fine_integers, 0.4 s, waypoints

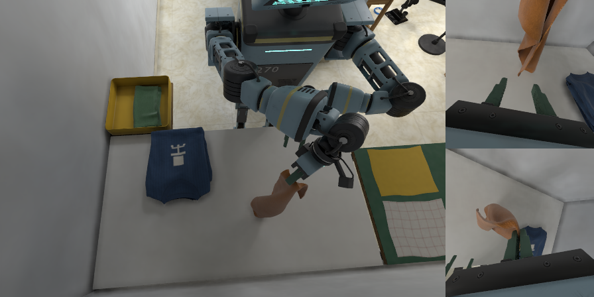R 583 -70 503, 28 -37 -89, 43 -78 46, 4. L 397 36 275, 78 -23 -58, -27 -96 0, 52. Base. Camera 708 -280 1114, -35 3 -94, 6 100 1
58324,-7040,50264,25931,6900,2538,416,39670,3641,27521,26559,-3682,13717,5198,0,0,0

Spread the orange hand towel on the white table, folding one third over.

58305,-7036,50301,25958,6877,2543,0,39641,3665,27510,26559,-3681,13717,5198,1,1,0
